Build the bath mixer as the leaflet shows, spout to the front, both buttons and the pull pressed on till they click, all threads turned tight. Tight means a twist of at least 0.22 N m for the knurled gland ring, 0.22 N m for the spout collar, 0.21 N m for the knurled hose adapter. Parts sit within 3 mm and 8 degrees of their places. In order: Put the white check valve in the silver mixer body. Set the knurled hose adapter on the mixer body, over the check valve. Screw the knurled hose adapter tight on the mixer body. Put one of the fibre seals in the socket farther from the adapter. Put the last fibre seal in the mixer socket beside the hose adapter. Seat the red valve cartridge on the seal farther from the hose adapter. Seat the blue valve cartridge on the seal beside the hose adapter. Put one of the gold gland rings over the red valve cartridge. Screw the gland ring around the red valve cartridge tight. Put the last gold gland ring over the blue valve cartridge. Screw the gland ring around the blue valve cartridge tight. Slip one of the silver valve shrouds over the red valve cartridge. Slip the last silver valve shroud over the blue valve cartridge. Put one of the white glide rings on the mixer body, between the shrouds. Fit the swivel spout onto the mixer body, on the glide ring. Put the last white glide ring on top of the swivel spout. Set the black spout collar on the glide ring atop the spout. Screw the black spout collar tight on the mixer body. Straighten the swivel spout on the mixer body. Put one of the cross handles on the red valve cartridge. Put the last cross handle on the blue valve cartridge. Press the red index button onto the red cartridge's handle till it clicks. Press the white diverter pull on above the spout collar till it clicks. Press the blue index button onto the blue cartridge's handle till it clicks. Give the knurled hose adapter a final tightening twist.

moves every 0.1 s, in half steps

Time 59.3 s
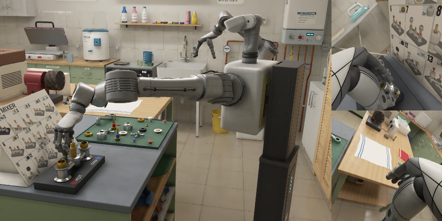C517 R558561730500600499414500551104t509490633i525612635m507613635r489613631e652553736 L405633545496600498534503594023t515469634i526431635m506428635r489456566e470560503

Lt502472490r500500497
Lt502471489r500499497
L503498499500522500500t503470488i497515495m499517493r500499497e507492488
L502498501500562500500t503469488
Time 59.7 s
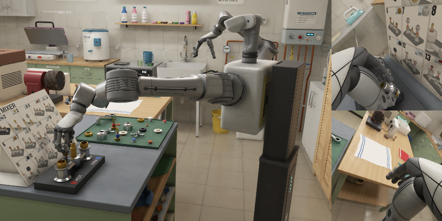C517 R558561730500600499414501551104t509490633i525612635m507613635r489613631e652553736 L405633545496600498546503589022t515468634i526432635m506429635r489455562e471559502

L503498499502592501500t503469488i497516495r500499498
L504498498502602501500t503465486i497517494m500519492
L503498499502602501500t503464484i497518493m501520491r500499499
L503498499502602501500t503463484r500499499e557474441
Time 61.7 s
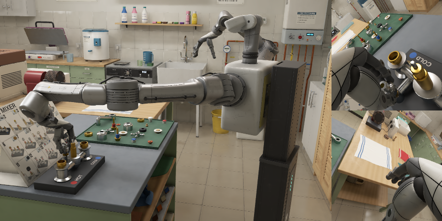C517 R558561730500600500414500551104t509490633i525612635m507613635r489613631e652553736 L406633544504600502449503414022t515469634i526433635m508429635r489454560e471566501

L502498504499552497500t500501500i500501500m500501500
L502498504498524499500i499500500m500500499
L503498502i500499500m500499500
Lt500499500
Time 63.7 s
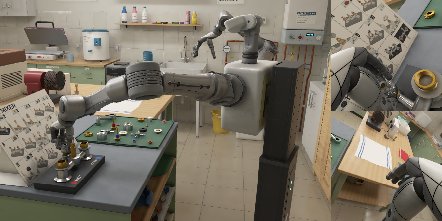C517 R558561730500600499414501551104t509490633i525612635m507613635r489613631e652553736 L405633545500600503576502436037t514476634i525423635m506422635r489457571e491550479

L504498505502442501500e505498496
L502500504502440501500
L501498503501426503500
L502500501501408503500
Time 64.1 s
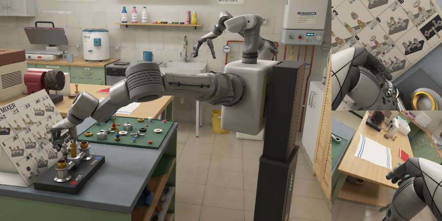C517 R558561730500600499414500551104t509490633i525612635m507613635r489613631e652553736 L406633546498600503598502481037t514476634i525423635m506422635r489457571e491551479

L499496502501400503500
L497496501500398500500e446522551
L498498499500398500500
L500498500498398499500
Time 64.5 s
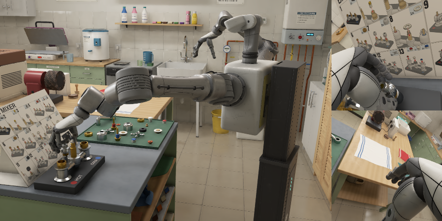C517 R558561730500600499414500551104t509490633i525612635m507613635r489613631e652553736 L405633546495600503584503554037t514476634i525423635m506422635r489457571e482556487

L501498498497398498500e437520581
L503498499497398498500
L503498499498398499500
L503500499499400497500t500498500i500501500m500501500
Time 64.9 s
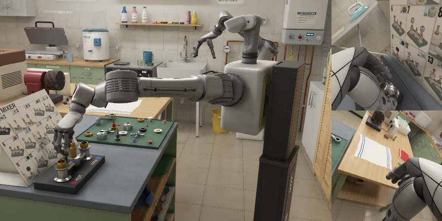C517 R558561730500600499414500551104t509490633i525612635m507613635r489613631e652553736 L404633545495600499525502597037t514476634i525423635m506422635r489457571e471560503

L503498499498430496500t501494500i500504500m500505500
L504498500498466496500i500505500
L505498499498488499500t501495500i500505500m500505500
Lt501495500i500505500m501500500
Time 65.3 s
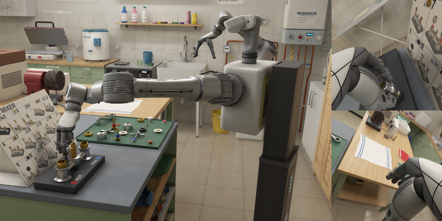C517 R558561730500600499414500551104t509490633i525612635m507613635r489613631e652553736 L405633545496600497500503600027t515471635i525428635m506427636r489457571e467563510

Lt500500499i500505500
Lt501494498i500502499m500504498
L500498500500504500500t502479493i499509497m499511496r500499498e501492503
L500498500500538500500t503471490i498513496m499514495r500500497
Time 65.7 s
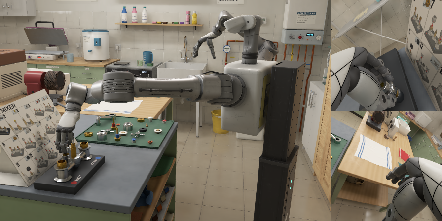C517 R558561730500600499414501551104t509490633i525612635m507613635r489613631e652553736 L405633545497600497501503600025t515469634i526430635m507427635r489456571e467562510

L502498501500576500500t503472490i498513496r500500497
L504498498500596500500t502473490m500514495r500500497
L504498498503602499500t503470488i498514495m500516494r500500497
L503498499503602499500t503466486i497516494m500517493r500500497e553476424
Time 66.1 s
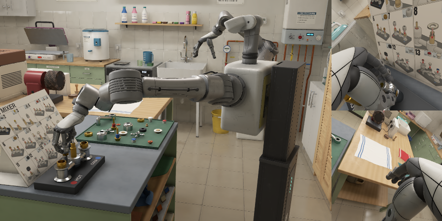C517 R558561730500600499414500551104t509490633i525612635m507613635r489613631e652553736 L405633546496600500568503573022t516468634i526431635m507428635r489456566e474559497

L503498499502602501500t504463484i497517494m499519492r500499497
L501498498502602501500t504463484r500499497
L501498498502602501500t504463484r500499497
L501498498502602501500t504463483
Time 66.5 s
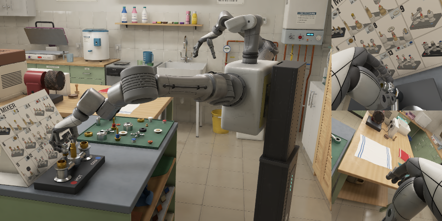C517 R558561730500600499414500551104t509490633i525612635m507613635r489613631e652553736 L406633546497600502600503507021t516468634i525432635m505428635r489455562e486554483

L501498498502600501500t504463484r500499498
L501498498503588499500t503463484
L499498497503572499500t503463484r500498499
L498498499502562501500t503463484e499484506
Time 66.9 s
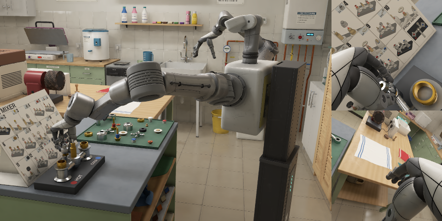C517 R558561730500600499414500551104t509490633i525612635m507613635r489613631e652553736 L406633546500600503588502453021t516468634i525432635m505429635r489454560e492551478

L498498499502558501500t503463484m501518493
L497498498502556501500t503463484
L498498499502558501500t503463484e479514515
L497498501501562498500t503463484e474534517
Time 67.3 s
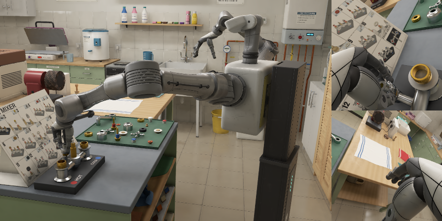C517 R558561730500600499414500551104t509490633i525612635m507613635r489613631e652553736 L406633545500600503556503418021t516468634i526432635m506428635r489453560e489550481

L497498501501576498500t503463483e461552526
L497498501501592498500t502463483
L499498502503600499500t502463483
L498498503503602499500t502463484
